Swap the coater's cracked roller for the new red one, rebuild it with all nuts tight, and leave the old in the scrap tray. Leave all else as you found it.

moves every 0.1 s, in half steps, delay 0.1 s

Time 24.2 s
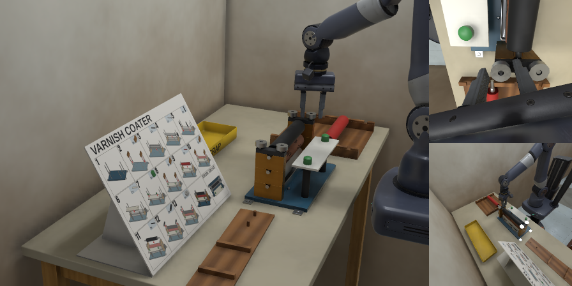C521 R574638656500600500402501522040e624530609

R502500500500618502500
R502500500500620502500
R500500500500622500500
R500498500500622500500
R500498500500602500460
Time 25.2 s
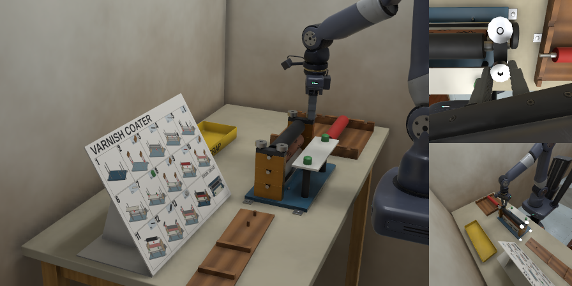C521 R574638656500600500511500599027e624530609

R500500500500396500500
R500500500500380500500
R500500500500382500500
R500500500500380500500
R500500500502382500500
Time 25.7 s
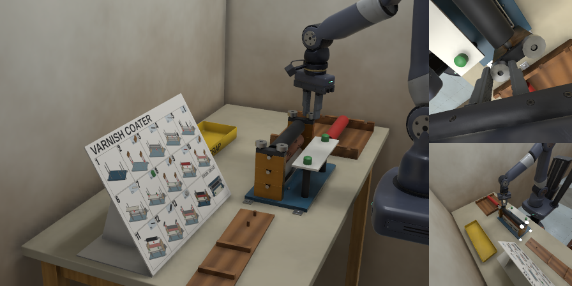C521 R574638656500600500424500565027e624530609

R500500500502380500500
R500500500502378500500
R500500500502378500500
R500500500502382500500
R500500500502378500500
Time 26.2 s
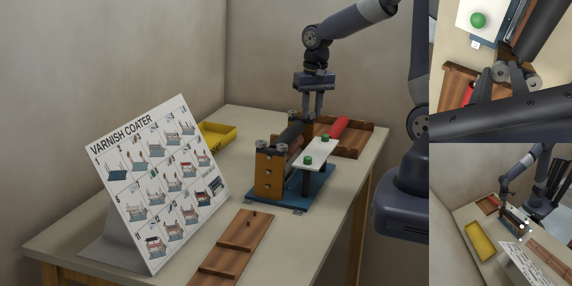C521 R574638656500600500408500460027e624530609

R502500500502380500500
R502500500500378500500
R502500500500380500500
R502500500502382500500
R502500500502380500500
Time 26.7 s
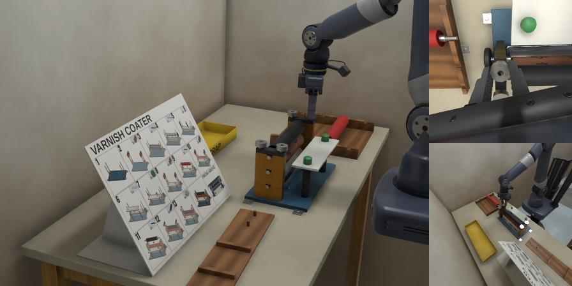C521 R574638656500600500497500400027e624530609

R502500500502380500500
R502500500502378500500
R502500500502380500500
R500500500502380500500
R500500500502380500500
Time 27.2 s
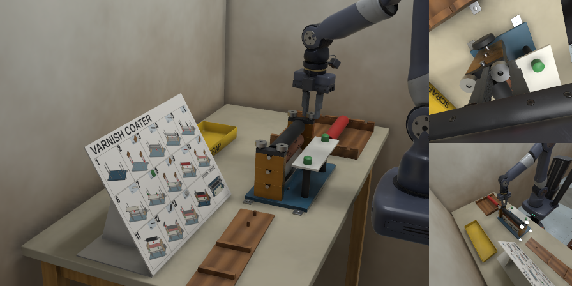C521 R574638656501600499593499463027e624530609

R500500500502378500500
R500500500502380502500
R500500500502396502500
R500500500502446502500
R500500500502484502500
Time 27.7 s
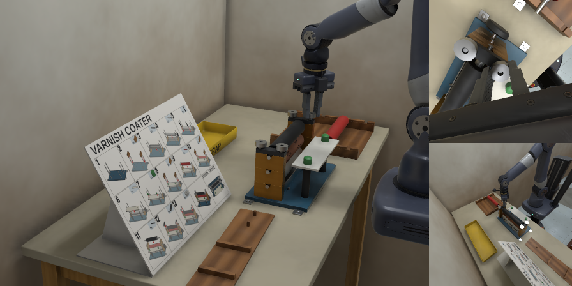C521 R574638656501600499586500550027e624530609

hold
hold
R500500500500500502513
hold
hold
R502498500
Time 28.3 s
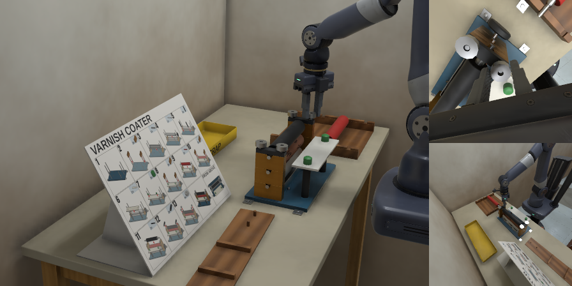C521 R574638656500600500585500553040e624530609

R502498500500518500500
R502500500500562500500
R500500500500598500500
R500500500500614500500
R500498500500616500500
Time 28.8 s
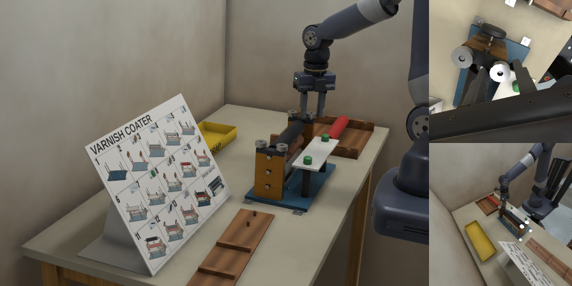C521 R574638656500600500600500504040e624530609

R500498500498616500500
R502500500498614500500
R502500500500614500500
R500500500500612500500
R500500500500614502500
